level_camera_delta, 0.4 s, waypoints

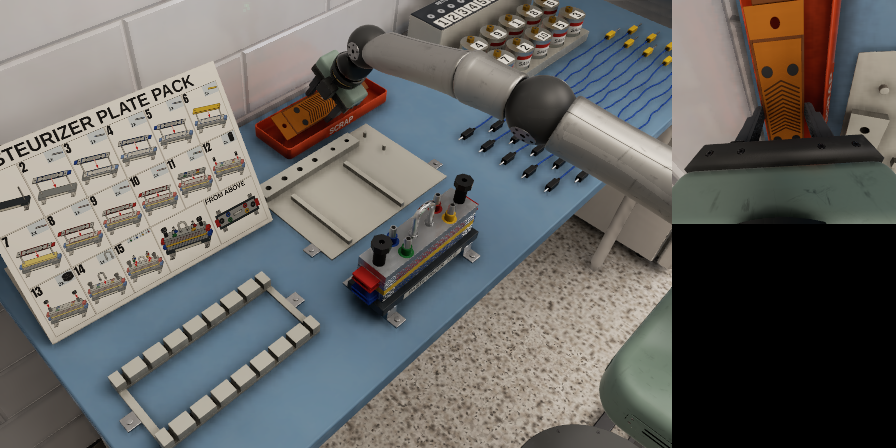R 0 815 1099, -37 85 37, 60 52 -60, 57. Base. Camera 1724, 3 73 68, 100 -4 0

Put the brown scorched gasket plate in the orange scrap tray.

R495510504500500500490 B500499500
